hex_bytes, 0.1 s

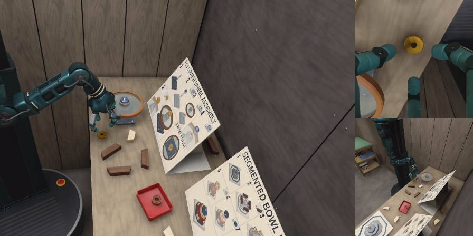R -157 798 770, 0 100 0, -100 0 -10, 53, tips 0 -35 152, 30 17 152, -30 17 152. Base. Camera 876, 12 67 73, 98 -18 0

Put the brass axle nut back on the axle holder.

800800800800800800A42800800800800800800800800800800800800
